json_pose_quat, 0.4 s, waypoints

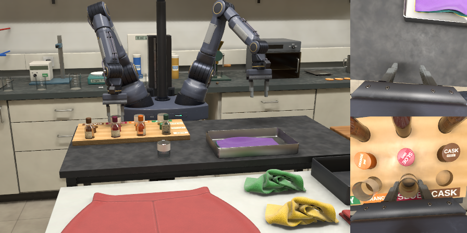R 323 -259 58, 14 0 -99, -1 -100 0, 50. L 355 421 157, 17 0 -99, -1 -100 0, 59. Base. Camera 2005 -223 550, -95 14 -28, 15 99 -1
{"right": {"position": [0.323, -0.259, 0.058], "rotation": [0.001, 0.998, -0.006, 0.068], "gripper": 0.050}, "left": {"position": [0.355, 0.421, 0.157], "rotation": [0.000, 0.996, -0.007, 0.086], "gripper": 0.059}, "base": [0.000, 0.000, 0.000]}

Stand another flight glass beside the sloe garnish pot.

{"right": {"position": [0.324, -0.259, 0.059], "gripper": 0.070}, "left": {"position": [0.356, 0.421, 0.156]}}
